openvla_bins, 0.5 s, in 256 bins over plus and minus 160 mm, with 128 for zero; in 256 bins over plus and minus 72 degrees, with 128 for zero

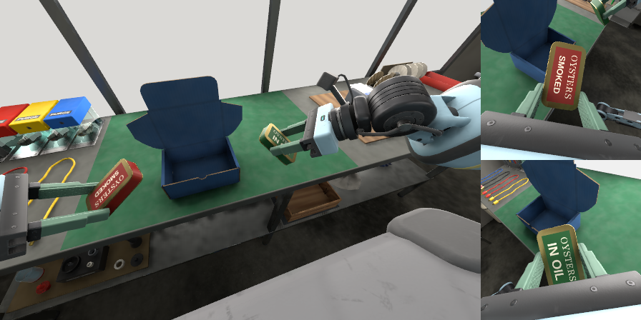R 95 -44 390, -73 19 66, 38 -69 61, 57. L -257 73 285, 60 2 80, 64 58 -50, 57. Base. Camera 1221, 0 -66 -75

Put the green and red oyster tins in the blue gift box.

128 128 128 128 128 128 107 134 123 136 124 121 122 107 128 128 128
